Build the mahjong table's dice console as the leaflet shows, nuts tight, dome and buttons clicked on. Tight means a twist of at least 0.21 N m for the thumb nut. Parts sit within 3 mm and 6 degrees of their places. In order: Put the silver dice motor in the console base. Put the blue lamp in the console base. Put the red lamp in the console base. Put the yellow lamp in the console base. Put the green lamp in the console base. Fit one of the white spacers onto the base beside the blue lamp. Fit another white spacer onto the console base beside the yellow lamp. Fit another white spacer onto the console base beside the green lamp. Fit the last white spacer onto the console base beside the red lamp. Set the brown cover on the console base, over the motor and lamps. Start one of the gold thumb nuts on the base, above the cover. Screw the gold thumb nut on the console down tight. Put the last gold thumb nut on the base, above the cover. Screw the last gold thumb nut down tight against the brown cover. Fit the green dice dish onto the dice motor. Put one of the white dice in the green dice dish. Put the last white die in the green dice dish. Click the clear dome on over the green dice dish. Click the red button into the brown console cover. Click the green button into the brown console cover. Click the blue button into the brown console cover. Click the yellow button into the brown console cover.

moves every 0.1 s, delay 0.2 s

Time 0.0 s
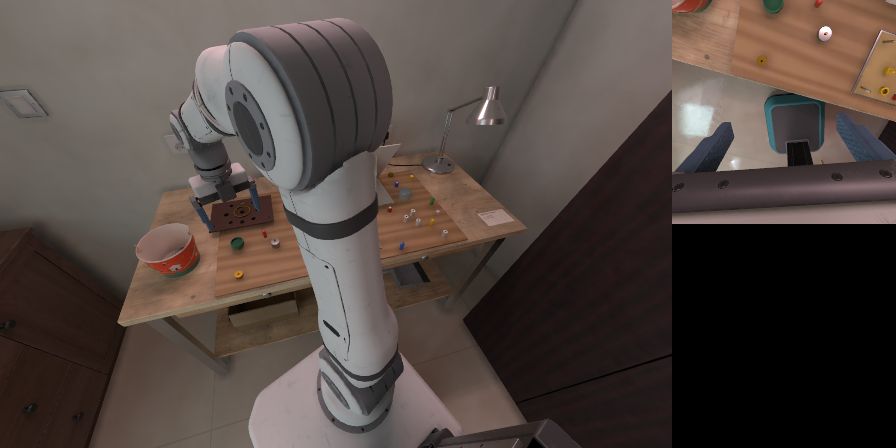C546 R436614358500600500581500559110e495522293 E464546

hold
B500500498
B500500493
B500500484
B500500472
R501500500 B500500462
R501500501 B500499452
B500499442
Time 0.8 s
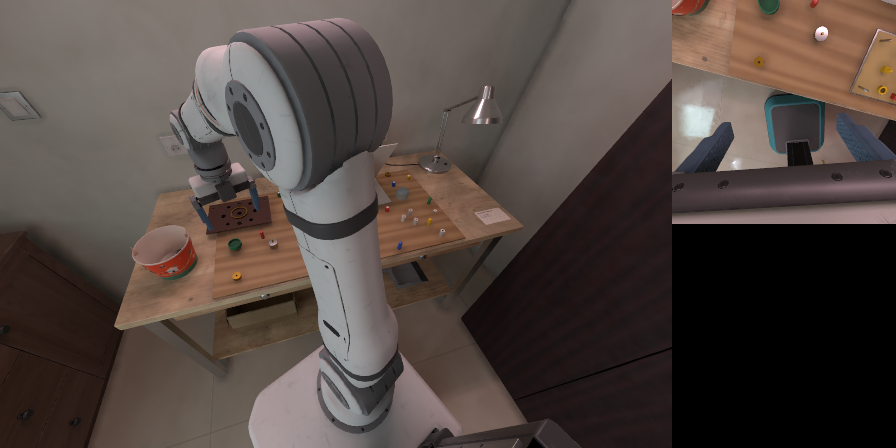C546 R436613358500600500581500559110e495522294 E464546

B499499433
B499498423
R501500500 B500497416
R501500501 B501497409
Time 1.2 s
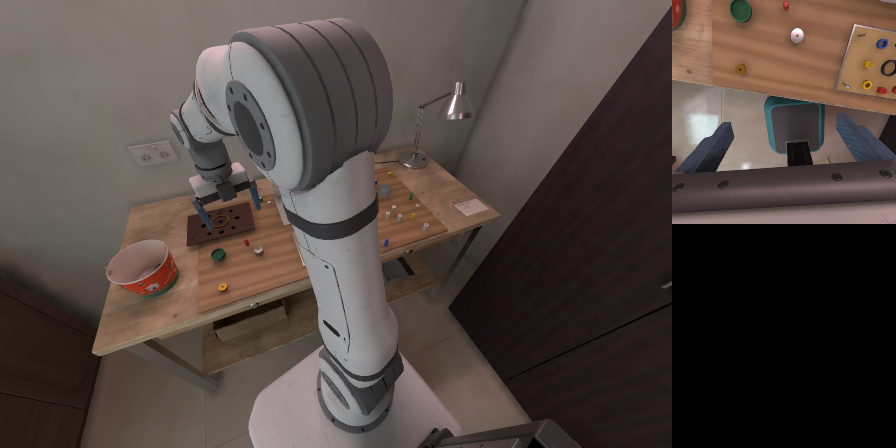C546 R437613358500600500581500559110e495522293 E464546

B500497401
B499496394
B500494391
R501500501500501500500 B500493387
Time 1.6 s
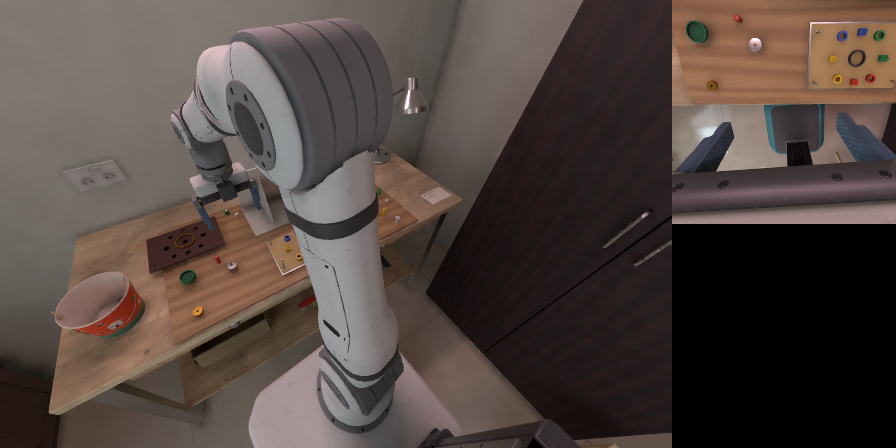C546 R437614358500600500581500559110e495522293 E464546

B500492384
B500490382
B501488382
B499489381
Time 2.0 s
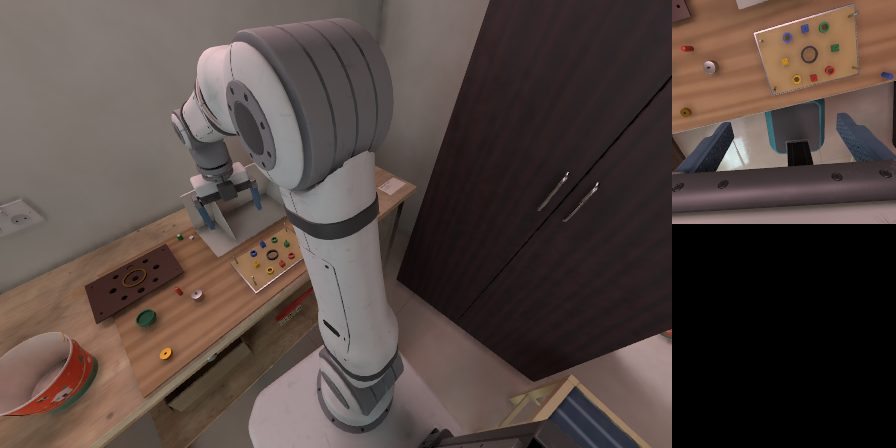C546 R437613358500600500581500558110e495522294 E464546

B499487382
R500500499 B502482390
B501483392
B500484389
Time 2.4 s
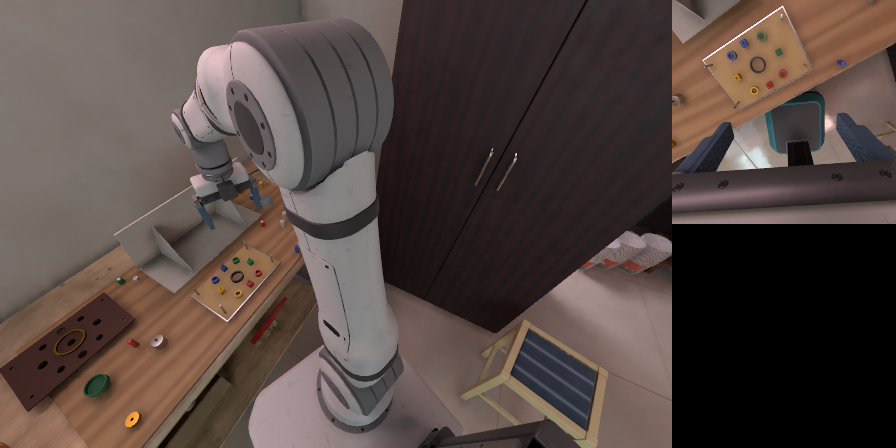C546 R437613359500600500581499558110e496521295 E464546

B504479401
B504479414
B501482422
R497497492 B503478431
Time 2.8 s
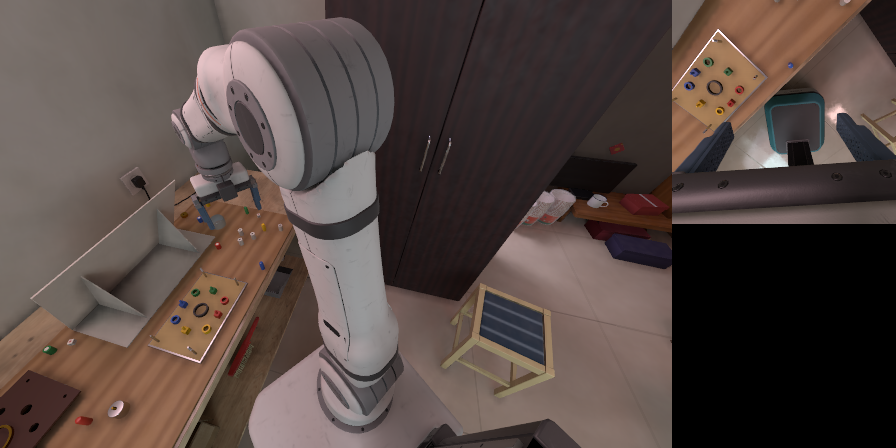C546 R437613358500600500581500558110e495522293 E464546

B503476442
B500478445
B500476450
R500499499500499500500 B500474460
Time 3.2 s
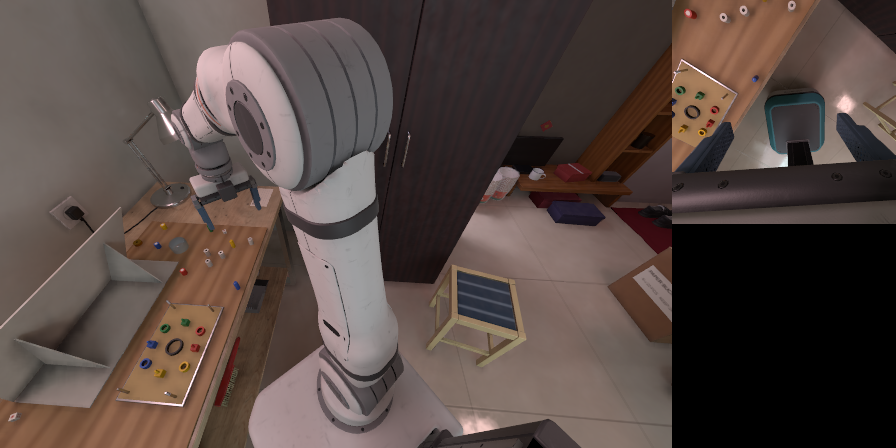C546 R437614358500600499581500558110e495522292 E464546

R501501503 B499474465
B499474470
B499473481
R500501502 B499473493
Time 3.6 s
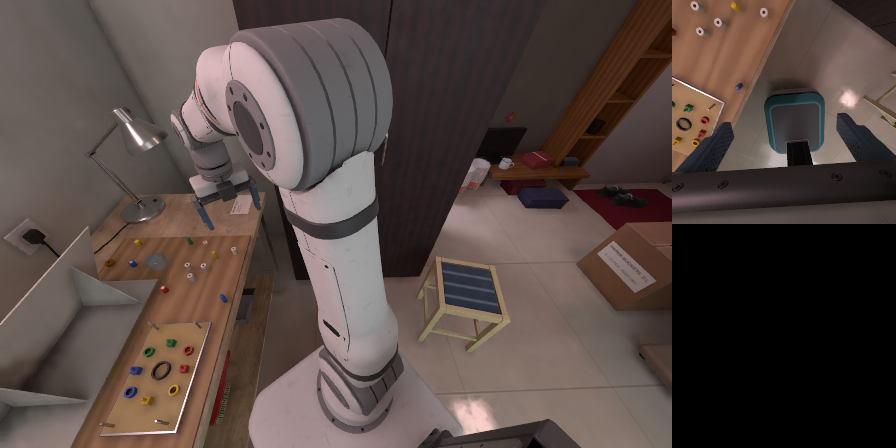C546 R437614358500600500581500559110e495522293 E464546

B502473504
B506472521
R499501502 B510473544
R498500499 B514474567
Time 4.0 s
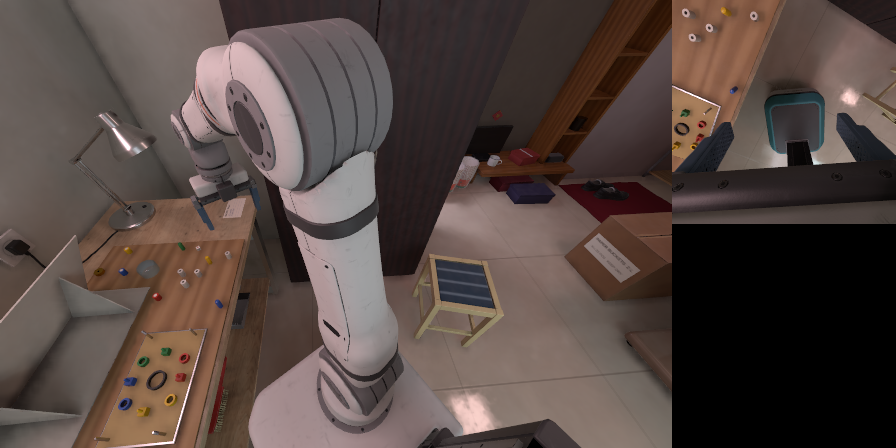C546 R437613358500600500581500559110e495522294 E464546

R498500498 B516475589
R499500499 B519477606
R499500499 B522479620
R498500499500499500500 B524481629
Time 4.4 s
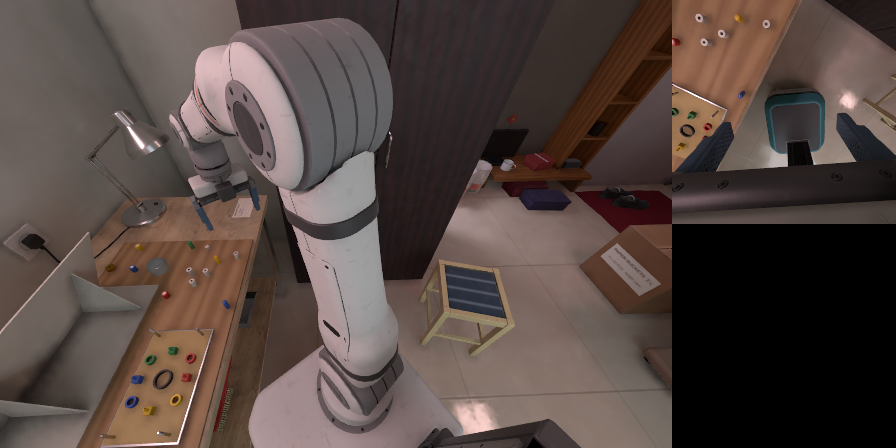C546 R436613358500600500581500559110e495522293 E464546

B525482635
B526485637
B527489636
B525489635
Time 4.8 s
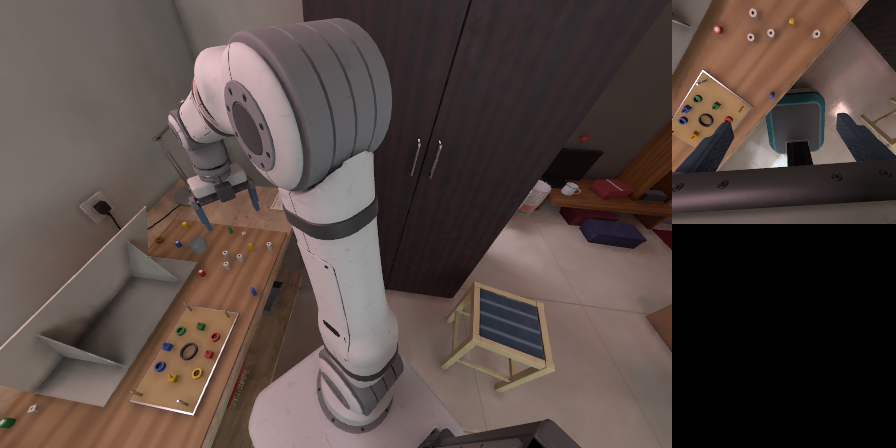C546 R436613357500600500580500559110e495522293 E464546

B523490630
B522495615
B519496601
B514495587
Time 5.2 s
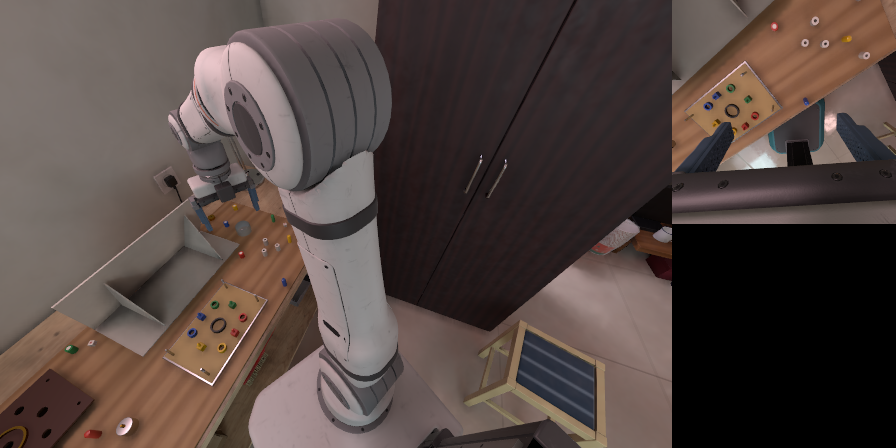C546 R435613358500600500580500559110e494522294 E464546

B513499563
R499501501 B509501541
R498502501500501500500
R504498500
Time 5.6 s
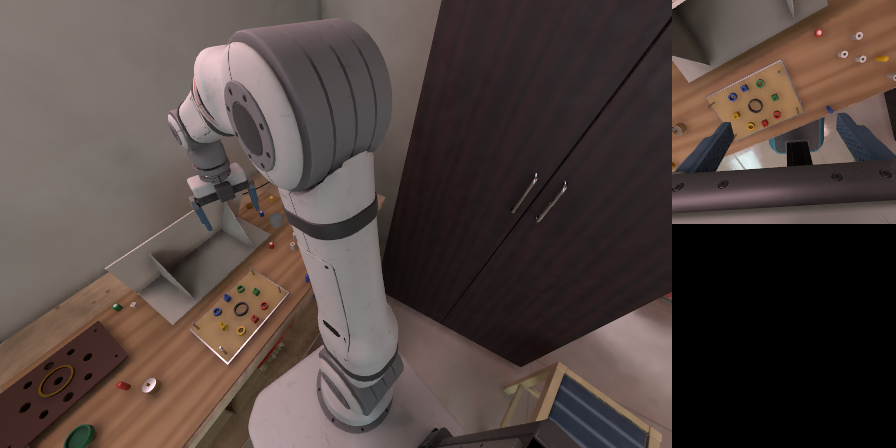C546 R436613358500600500580500560110e494522294 E464546

R502499500
R499501501
hold
hold
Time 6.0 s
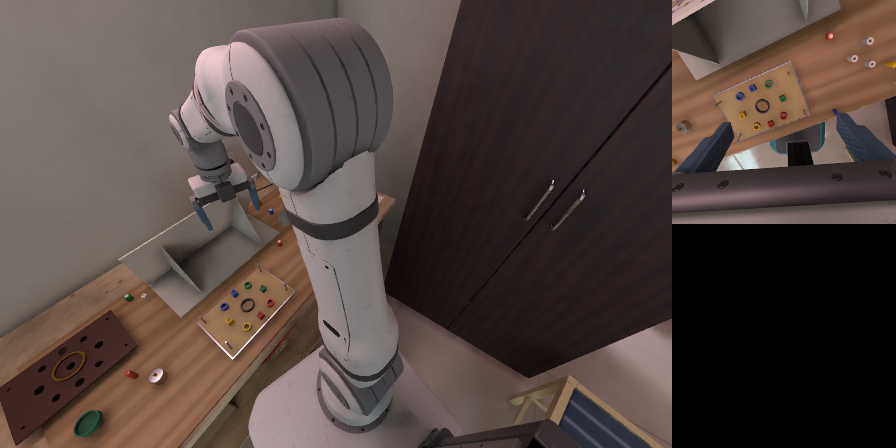C546 R436613358500600500581500559110e495521294 E464546

hold
hold
hold
hold
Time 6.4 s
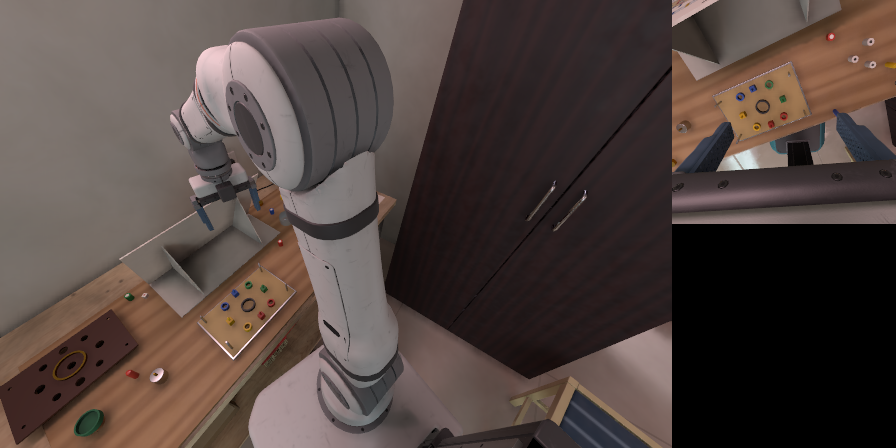C546 R436613358500600500581500559110e495521294 E464546

B500500500 E508502
E531506
E564513
E595519
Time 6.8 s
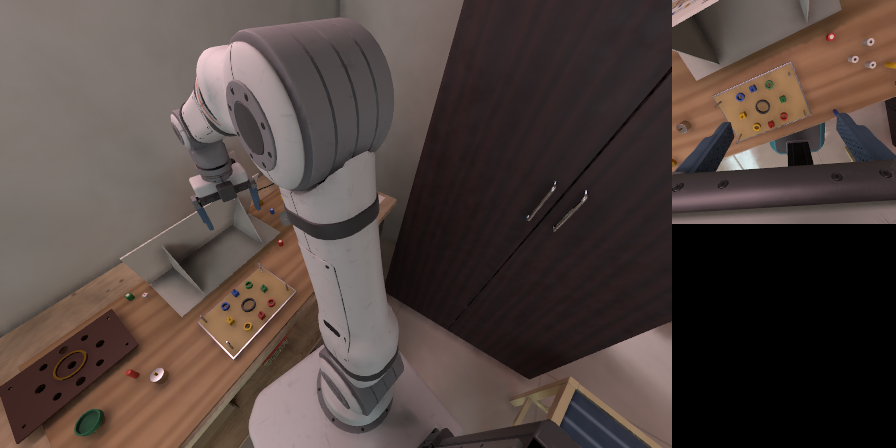C546 R437613358500600500581500558110e496521293 E464546

E614522
E616522
E599519
E567513
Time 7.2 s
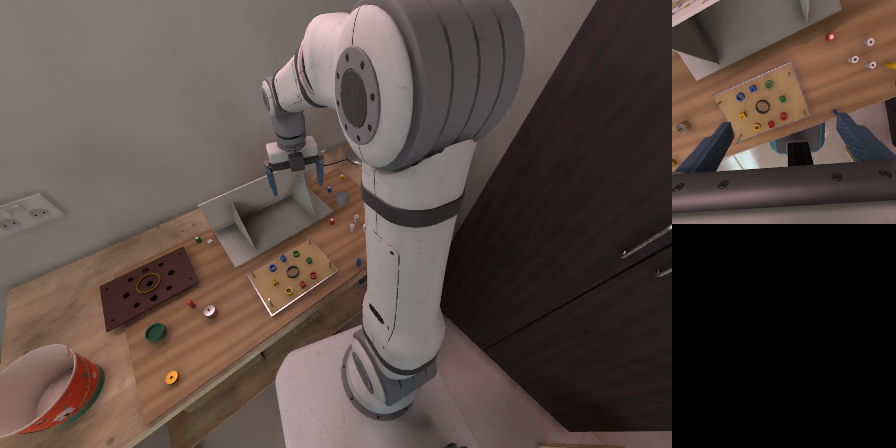C550 R485612372500600500596500528110e518520292 E484550

hold
hold
hold
hold
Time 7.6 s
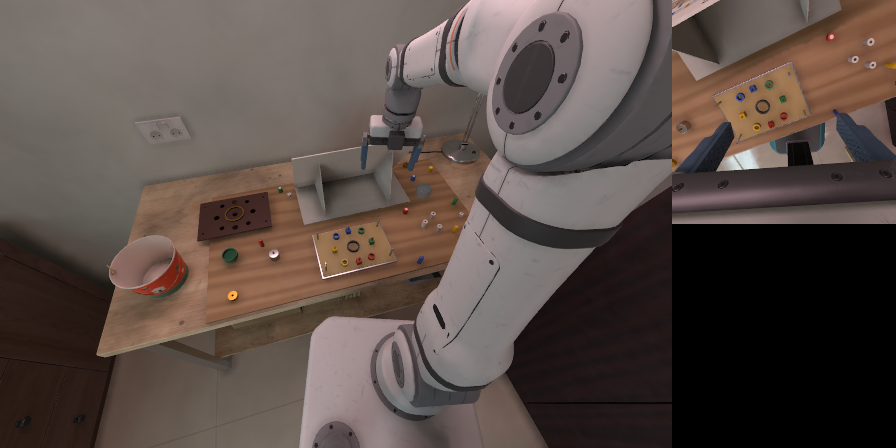C554 R535611370500600500600500493110e539518283 E504554

hold
hold
R495497509500511500460
R491495519499523500460
R489495523499531501460
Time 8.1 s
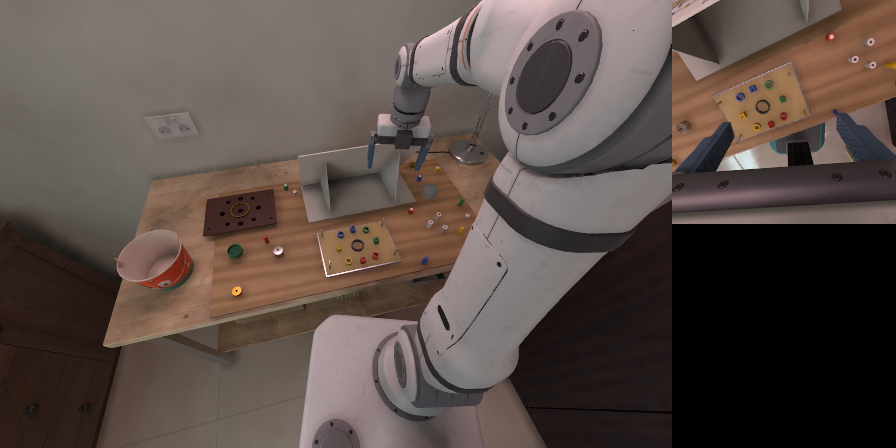C554 R537610370500600500599500489110e540518282 E505554

R489495522499536501460
R490494520499538501460
R490495519499539501464
R491496518499539501500
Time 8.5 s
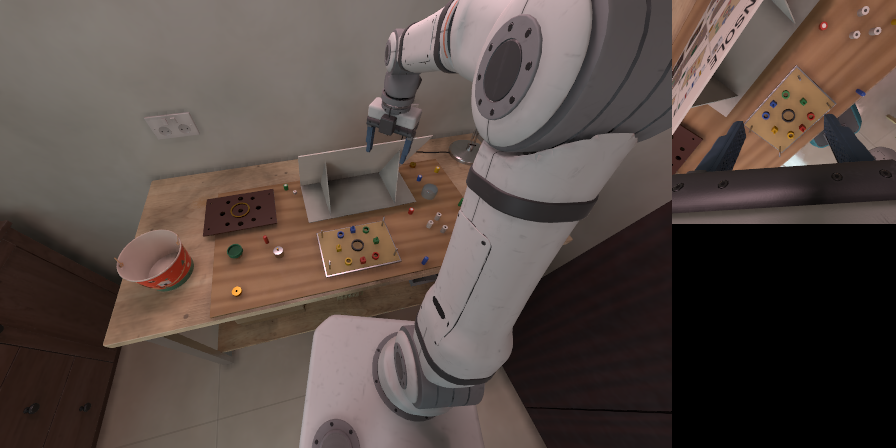C554 R533608379499600499583500444079e539521290 E505554

R491495517499539501500
R491495516500539502500
R491496516500538502500
R492496517500538502500
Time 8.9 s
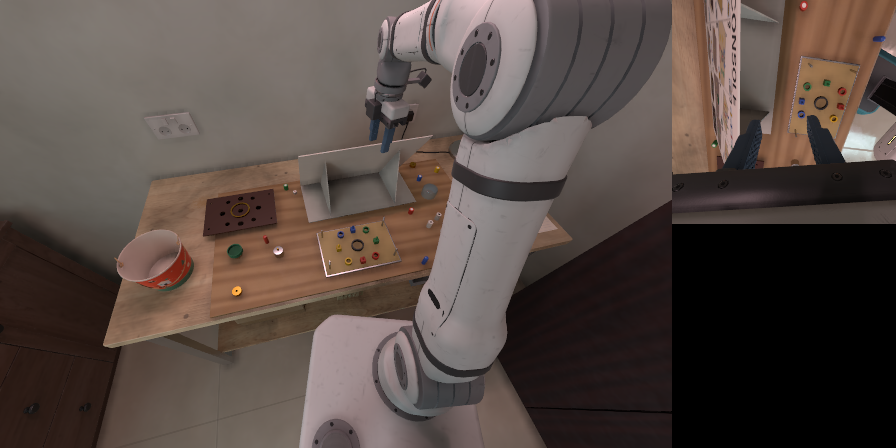C554 R529606387497600498537500407047e537523297 E505554

R492497518500539501500
R492497518500539501500
R492497519501539502500
R492497520501539502500
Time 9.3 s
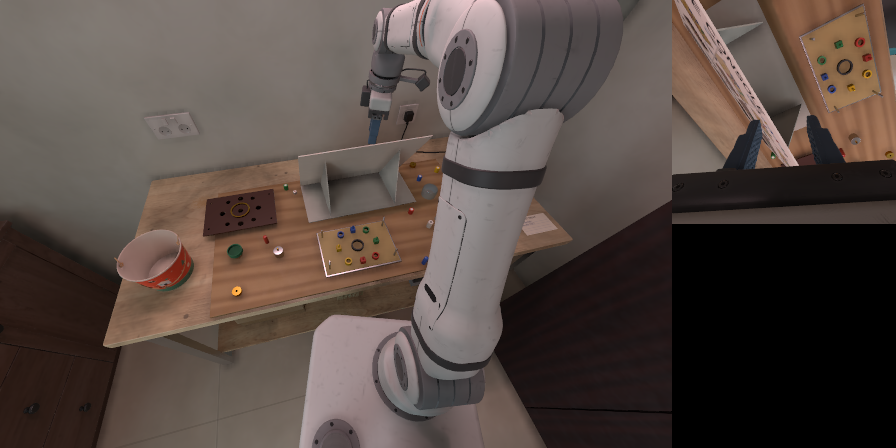C554 R525605395494600501480500402047e536526302 E505554

R491497522501539501500
R490497525501538501500
R490496526501537501500
R492496524501530501500
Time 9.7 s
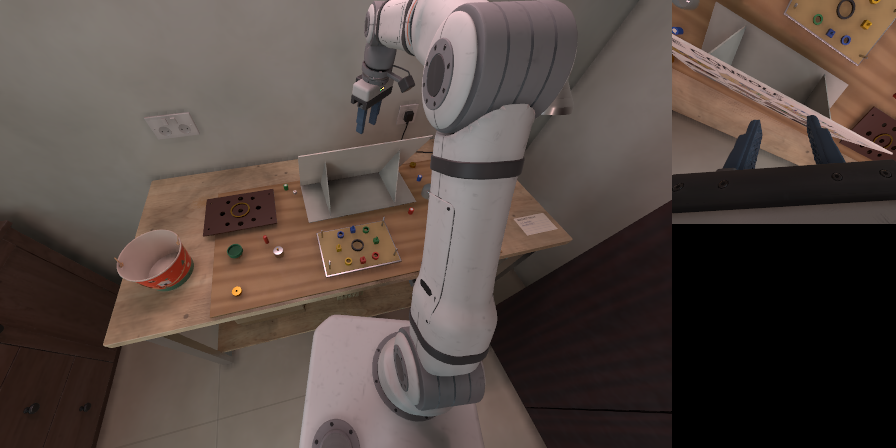C554 R521603404494600506429500430047e535529308 E505554

R493497521501521500500
R495498512501512500500
hold
hold
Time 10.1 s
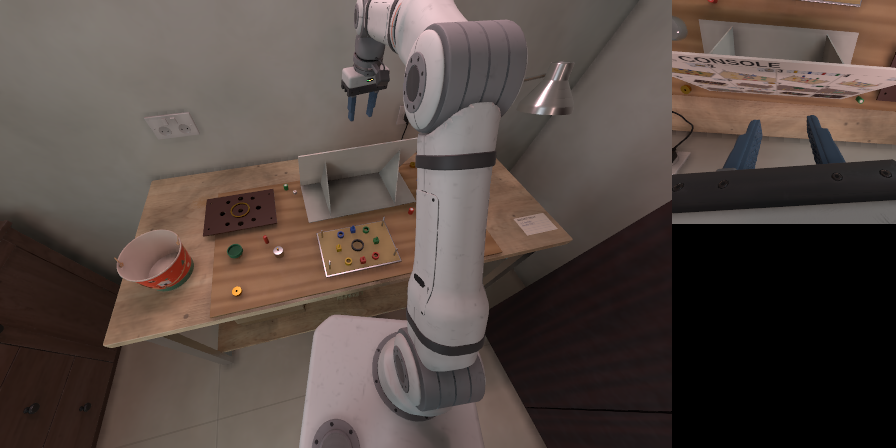C554 R518602414497600509407500463047e532534316 E505554

hold
R496491495500495500500
R490482487500490500500
R480485474500483500500
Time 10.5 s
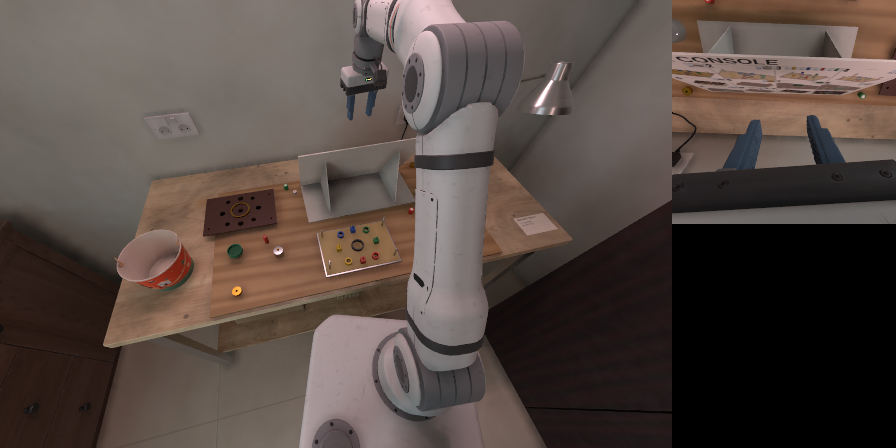C554 R517601414497600509407500464047e532534316 E505554

R471496464499476500500
R467506461499471499500
R468512461499467499500
R471517462499465499500
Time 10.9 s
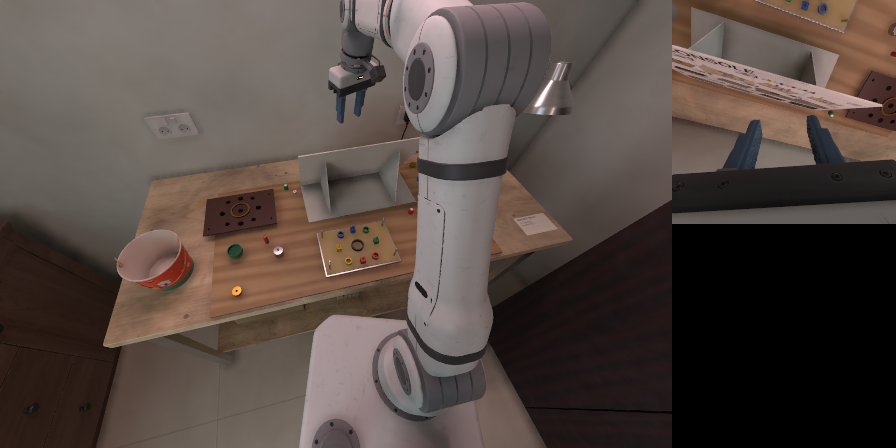C554 R507597402494600507421500438047e530529308 E505554

R473520465499464499500
R475522468499463499500
R477524471499463499500
R479526473499463499500
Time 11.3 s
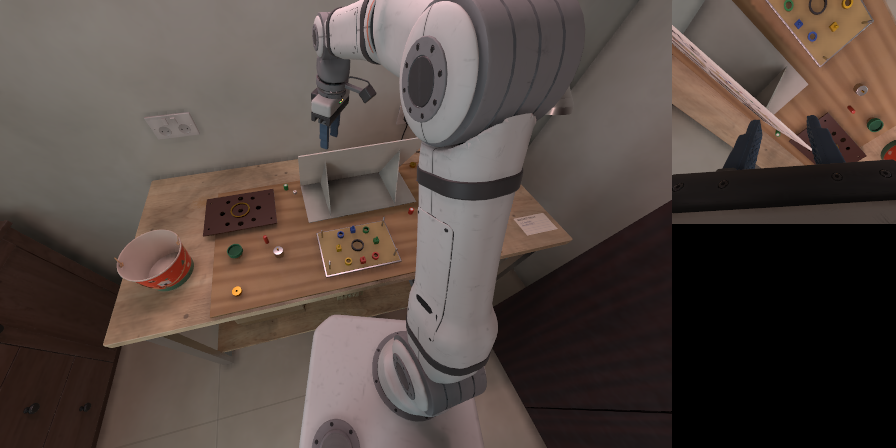C554 R495605386494600503464501407047e528525299 E505554

R480528475500463499500
R481530477500463499500
R482530479500463499500
R482531480500463499500
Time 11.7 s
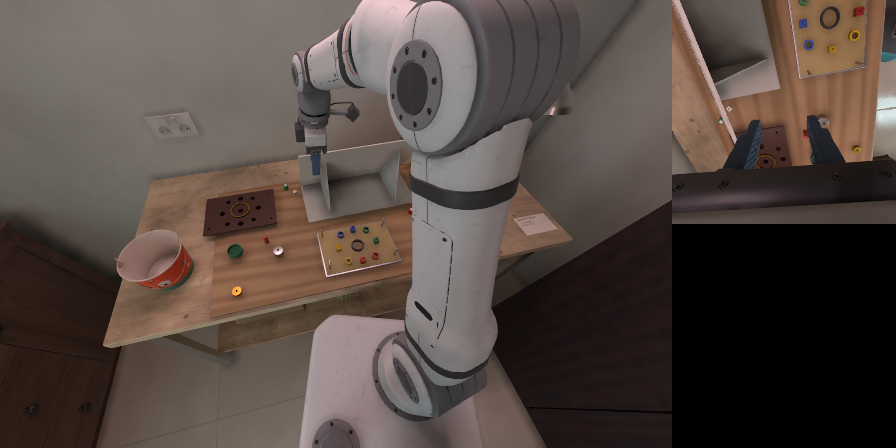C554 R486617374495600499520500402047e524524296 E505554

R481533480500463499500
R480534481501463500500
R480535481501463500500
R478536480501463500500
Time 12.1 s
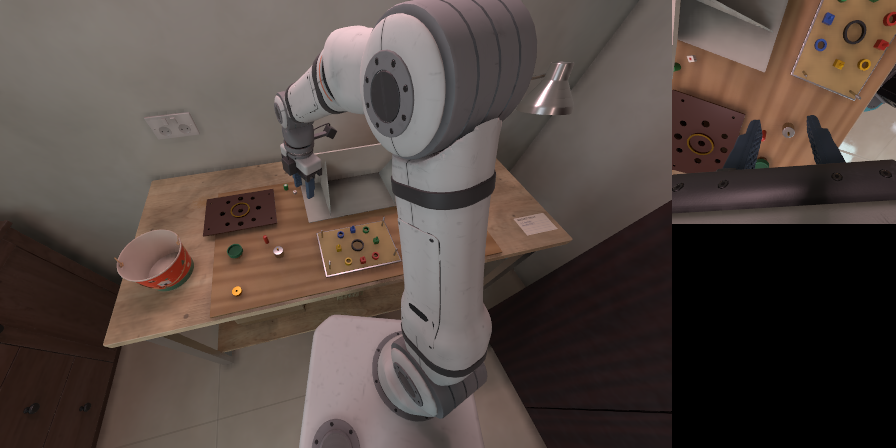C554 R477631365498600498569500428047e520525297 E505554

R476537479501463500500
R475538479501465500500
R475539479501468500500
R474539479501472500500
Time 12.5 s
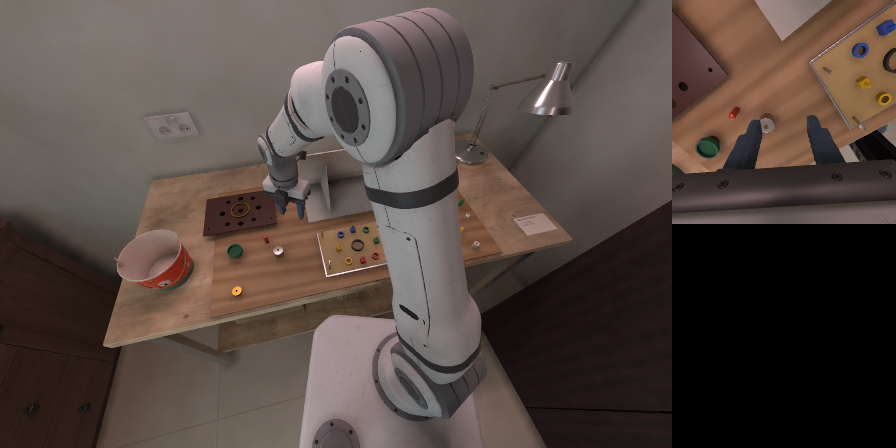C554 R468647357500600498597500476047e512529299 E505554

R475537480501476500500
R480530484501483500500
R486521489500490500500
R493510494500495501500
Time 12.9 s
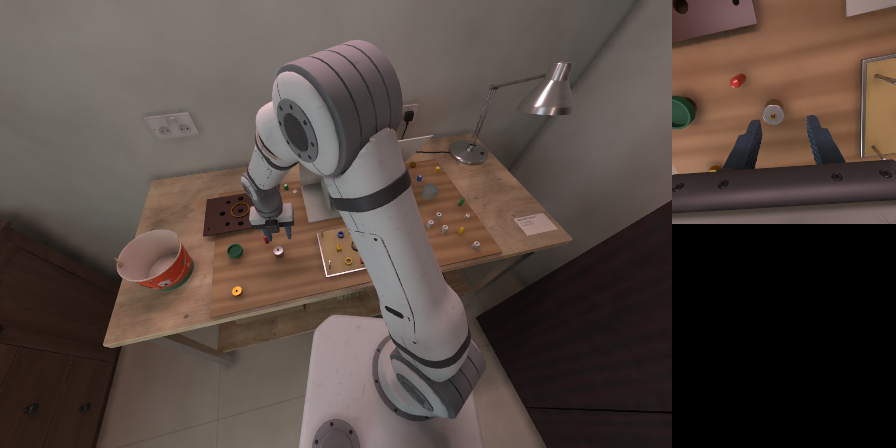C554 R457664348501600500599499516047e500535302 E505554

hold
R500499500
hold
hold
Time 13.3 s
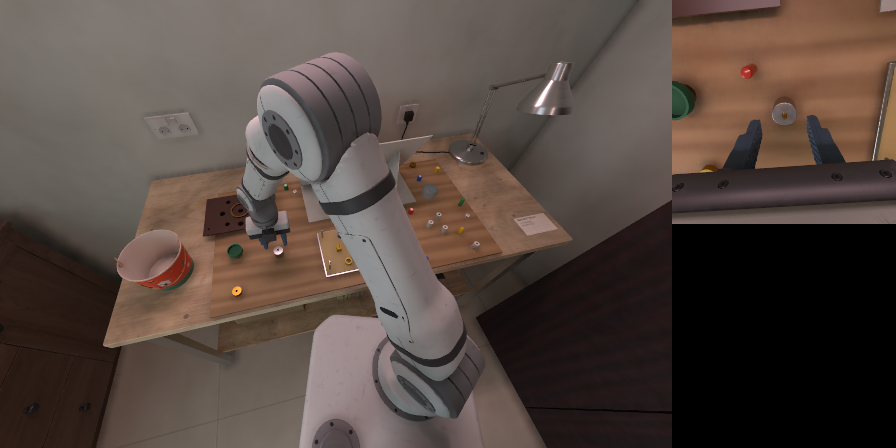C554 R454668346500600500597500523047e496537303 E505554

hold
R500514501
R500528502
R500532502
R500526501
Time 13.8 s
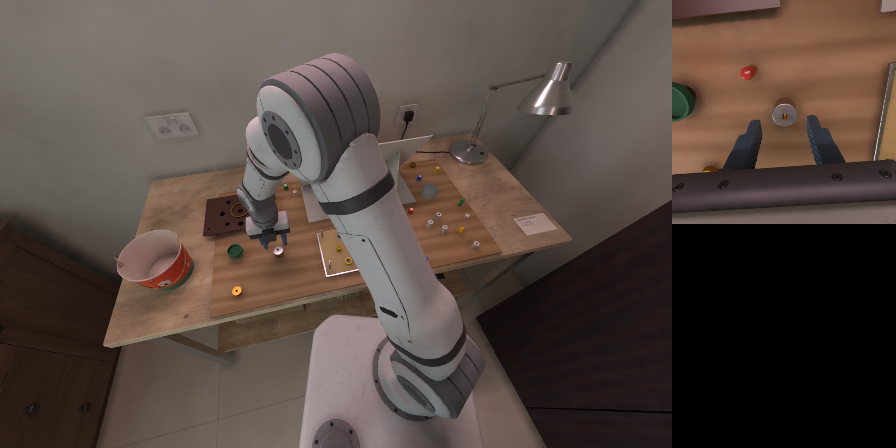C554 R454670346500600500597500522047e495539305 E505554

R501514499
R500505500
R500500500
hold
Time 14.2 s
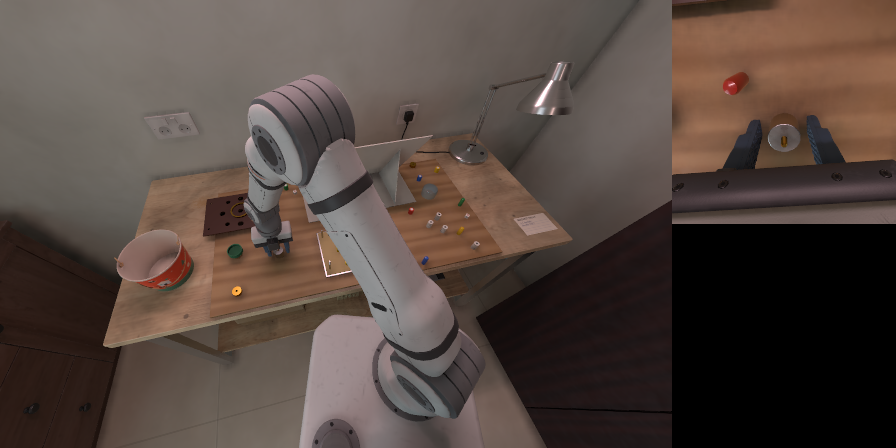C554 R454681346500600500597500522047e491545309 E505554

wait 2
R500500500500500500460
R500500500500500500460
R500500500500500500460
R500499500500500500460
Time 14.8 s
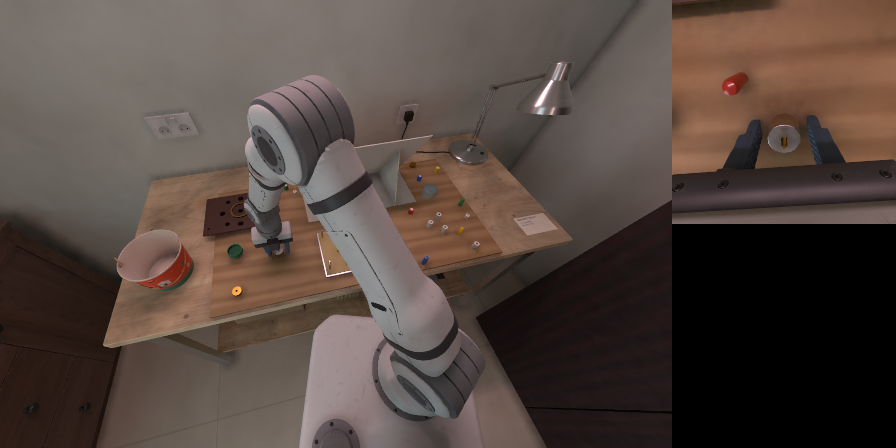C554 R454681346500600500597500522046e490545309 E505554

R500499500500500500467
hold
R502498500
R504494501
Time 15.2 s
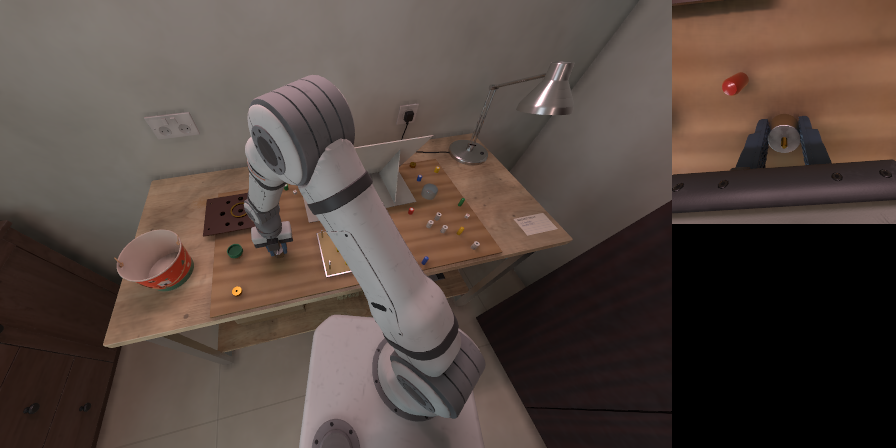C554 R454681346500600500597500522030e491545309 E505554

R514488505
R529482509
R539476511
R542471510
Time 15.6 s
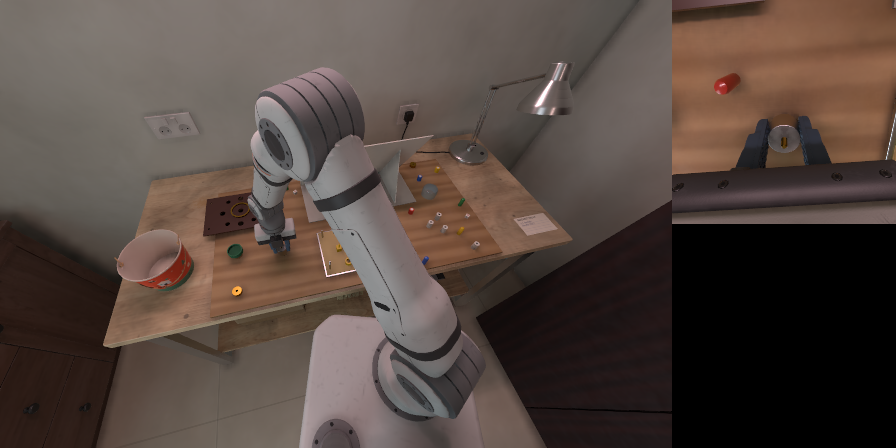C554 R458678348500600500597500522030e493543309 E505554

R543470508
R545472505
R548478503
R550487501
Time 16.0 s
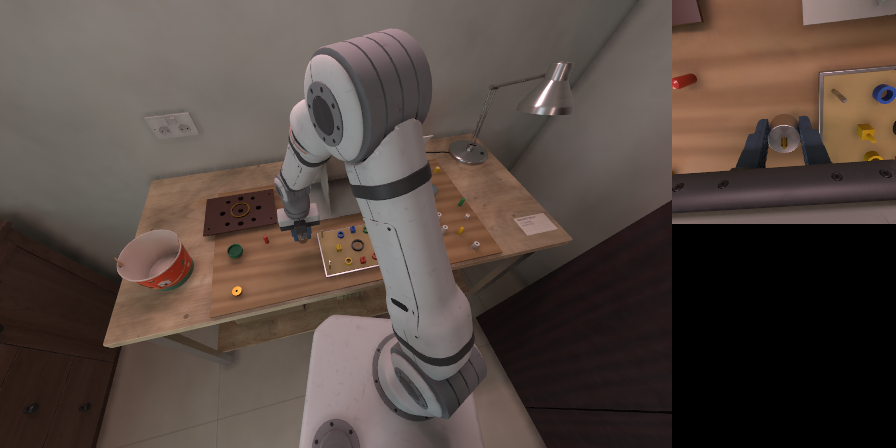C554 R477665352499600500597501522030e507534306 E505554

R552498500
R552507499
R550514499
R546519498500500499500
